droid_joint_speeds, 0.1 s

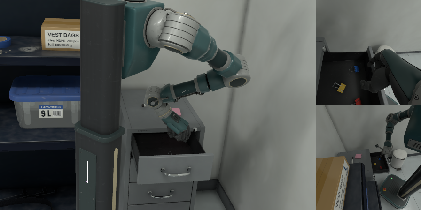R joints 61 17 -127 113 -144 103 20, 324 -64 168, 29 12 -95, 23 -97 -6, 27, tips 16 17 124, 15 76 125, 7 43 74, -10 41 66, -21 39 59. Torso joints 727. Camera -938 -728 945, 78 48 -41, 55 -83 8

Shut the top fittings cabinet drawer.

[0.06, 0.53, -0.27, 0.44, -0.12, -0.26, -0.06, 0.72, 0.000, 0.000, 0.000, 0.000, 0.000, 0.000, 0.000, 0.000, 0.000, 0.000, 0.000, 0.000, 0.000, 0.000, 0.000, -0.001]
